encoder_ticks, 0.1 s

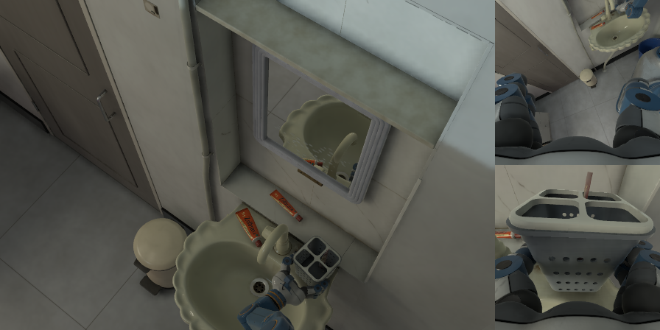R joints 61 44 17 120 5 -81 65, 412 -587 69, 56 -81 -17, -82 -57 1, 93, tips 0 -58 117, 15 60 118, -15 57 118. L joints -4 -45 -14 108 19 81 4, 206 261 519, 59 -61 -53, -81 -45 -38, 115, tips 0 72 116, 15 -71 117, -15 -71 117. Torso joints 177. Camera -94 -376 1851, 44 -4 -90, -14 -99 -2
2743,2552,2243,3414,2107,1126,2786,93,0,-58,117,15,60,118,-15,57,118,2002,1537,1891,3276,2267,2971,2096,115,0,72,116,15,-71,117,-15,-71,117,177

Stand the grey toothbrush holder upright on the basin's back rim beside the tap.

2742,2563,2240,3410,2104,1119,2787,78,0,-45,118,15,45,120,-15,45,119,2002,1536,1891,3277,2266,2970,2095,115,0,72,116,15,-71,117,-15,-71,117,177
